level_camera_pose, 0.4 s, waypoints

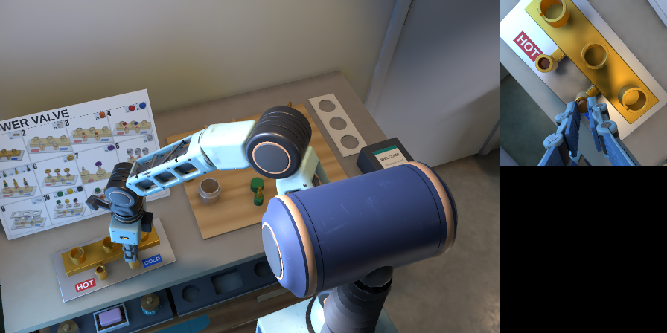R -227 1119 596, -9 100 1, 5 0 100, 13. Base. Camera 1193, 4 79 61, 100 -5 0
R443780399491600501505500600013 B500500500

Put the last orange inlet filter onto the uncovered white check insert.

R443781399491600501505500600009
